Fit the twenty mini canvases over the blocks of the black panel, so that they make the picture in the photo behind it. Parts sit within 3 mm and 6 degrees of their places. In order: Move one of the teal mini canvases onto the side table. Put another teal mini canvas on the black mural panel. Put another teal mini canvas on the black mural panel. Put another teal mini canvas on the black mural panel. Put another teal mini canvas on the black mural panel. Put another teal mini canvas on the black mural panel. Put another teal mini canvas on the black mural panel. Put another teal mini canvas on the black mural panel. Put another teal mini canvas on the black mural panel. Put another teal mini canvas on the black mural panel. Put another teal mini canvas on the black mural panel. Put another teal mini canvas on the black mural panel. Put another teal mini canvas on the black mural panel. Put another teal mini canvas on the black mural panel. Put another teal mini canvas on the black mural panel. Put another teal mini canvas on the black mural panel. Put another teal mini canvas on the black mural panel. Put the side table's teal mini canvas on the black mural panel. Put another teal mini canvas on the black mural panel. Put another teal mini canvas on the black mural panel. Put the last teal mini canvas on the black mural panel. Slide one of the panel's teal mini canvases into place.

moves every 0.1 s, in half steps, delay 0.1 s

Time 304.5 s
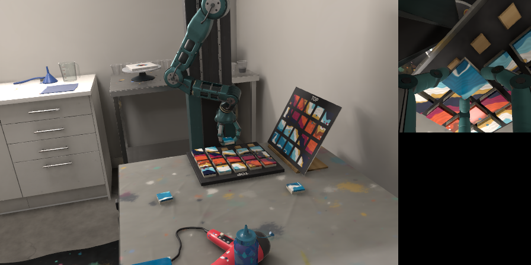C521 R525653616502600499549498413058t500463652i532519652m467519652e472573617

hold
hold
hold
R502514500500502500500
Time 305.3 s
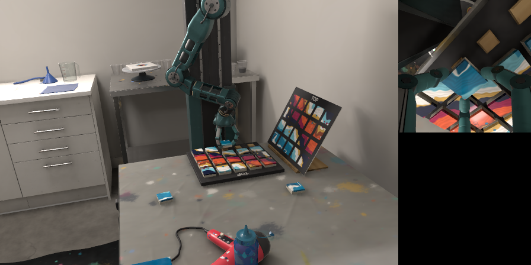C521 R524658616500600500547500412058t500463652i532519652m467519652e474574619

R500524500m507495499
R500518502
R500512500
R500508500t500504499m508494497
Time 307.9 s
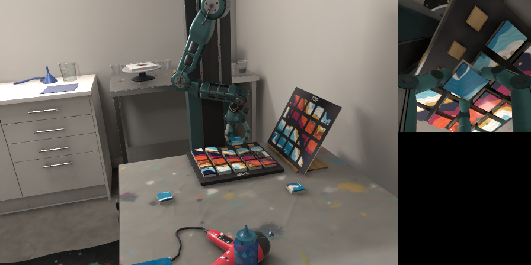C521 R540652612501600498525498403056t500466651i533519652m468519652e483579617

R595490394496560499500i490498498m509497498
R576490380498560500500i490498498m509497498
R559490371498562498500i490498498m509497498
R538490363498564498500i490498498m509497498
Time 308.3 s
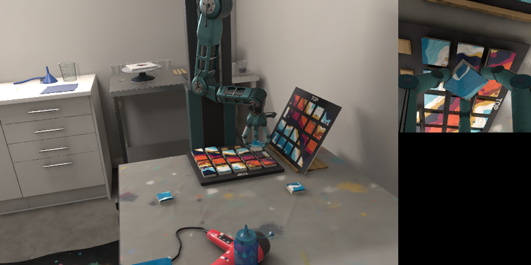C521 R560650591499600497483497402056t500466651i533519652m468519652e505586615

R518488359498566500500i490498498m510497498
R496488357500568500500i490498498m510497498
R477488361500568498500t500501500i490498498m510498498
R458490378500564498500i490498498m509498498
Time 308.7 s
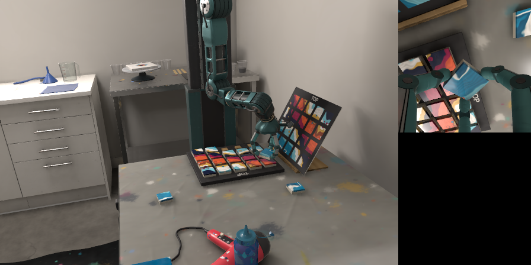C521 R565648562499600498440498420056t500466651i533519652m468519652e519588604

R446490396500558498500i490498498m510498498
R455494435500542498500i490498498m510498498
R472496466498524500500i490499498m510498498
R488500490i490499498m510498498
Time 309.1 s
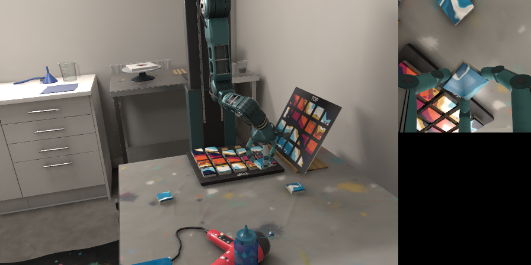C521 R555646540500600500413501451056t500466652i533519652m468519652e522587595

Ri490499498m510498498
Ri490499498m510498498
R502500502500500500500i490499498m510498498
Ri490498498m510498498
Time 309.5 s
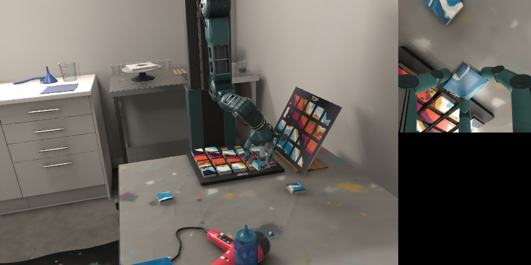C521 R554646539500600499411500454056t500466652i533519652m468519652e521587595

Ri490498498m510498498
R500510500i490498498m510498498e500510500
R500526500t500501500i490498498m510499498e500526500
R500542500i490498498m510499498e500540500
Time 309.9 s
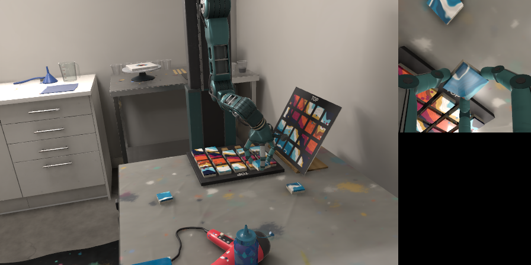C521 R554647539500600499411500454056t500466652i533519652m468519652e521588595

R500548500i490498498m510499498e500544500
R500546500i490498498m510499498e500544500
R500536500i490498498m510499498e500544500
R500518500i490498498m510499498e500528500
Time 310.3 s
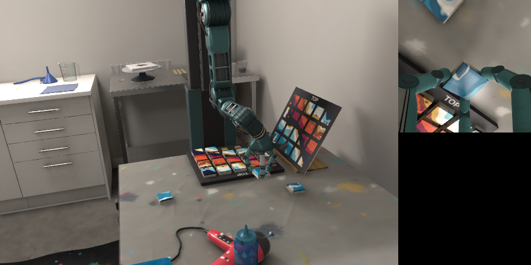C521 R554656539500600499411500454056t500466652i533519652m468519652e521597595

Ri490498498m510499498
R500500500i490498498m510499498
Ri490498498m510499498
Ri490498498m510499498
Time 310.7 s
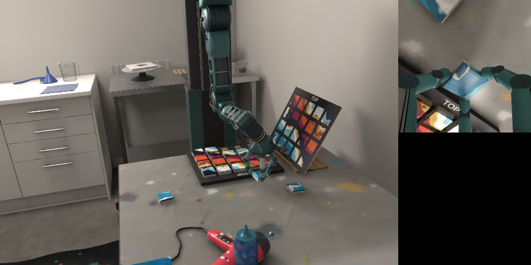C521 R554658539500600499411500454056t500466652i533519652m468519652e521600595

R500502500i490498498m510499498
R500514500i490498498m510499498
R500530500i490498498m510499498
R500540500t500500499i490498498m510499498
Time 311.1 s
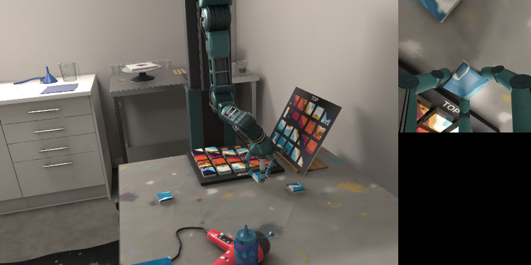C521 R554660539500600499411500454056t500466652i533519652m468519652e521600595

R500540500i490498498m510499498
R500532500i490498498m510499498
R500524500t500503499i492496498m507496498
R500516500t500503500
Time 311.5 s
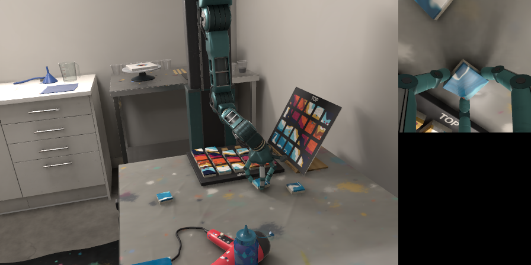C521 R554668539500600500411500454056t500465651i533519652m468519652e522600594

R500510500
R500506500m508496498
hold
hold
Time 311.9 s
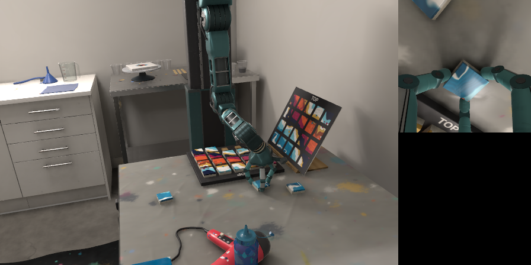C521 R554669539500600499411500454055t500467651i532519652m468519652e522600594

hold
R498500500t500501500i495497499m505498499
Rt500501500i499500500m501500500
Rt500499500i501500500m499500500
R500500500t500498500i501501500m499501500
Rt500497500i502501500m498501500
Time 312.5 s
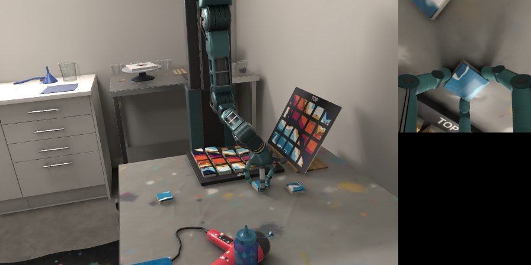C521 R554669539500600499411500454058t500466652i534519652m466519652e522600594

Rt500497500i502501500m498501500
Rt500493500i504503500m496502500
Rt500493500i503502500
hold
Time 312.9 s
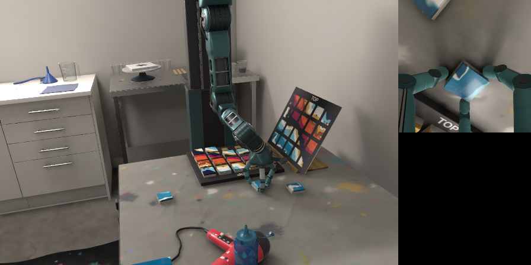C521 R554669539500600499411500454066t500460652i537521652m463521652e522600594

R500498500t500497501
R500486500e500486500
R500472500e500470500
R500466500e500462500
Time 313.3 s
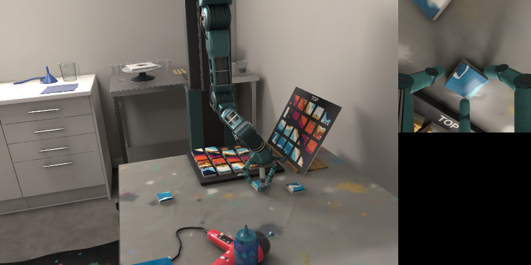C521 R554667539500600499411500454071t500456652i538522652m462522652e522599594

R500474502e500472500
hold
R500498500
hold
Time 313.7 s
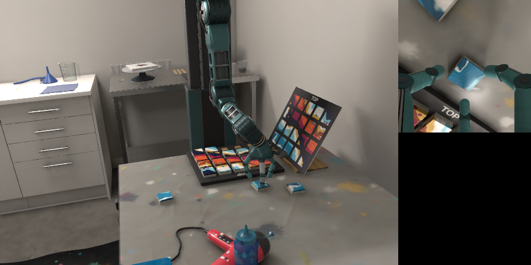C521 R554663539500600499411500454071t500456653i538522652m462522652e522593594

hold
hold
R500494500
R500488500
R500482502500498500500
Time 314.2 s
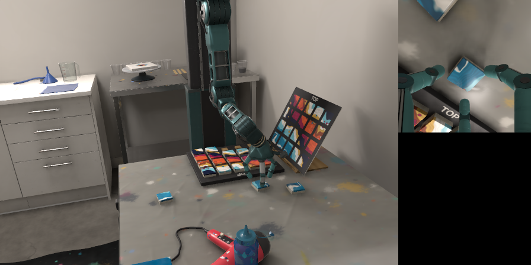C521 R554663539500600499411500454071t500456653i538522652m462522652e522594594

R498476502500494500500
R498474502500486500500
R498474500500480500500
R498484500502484500500
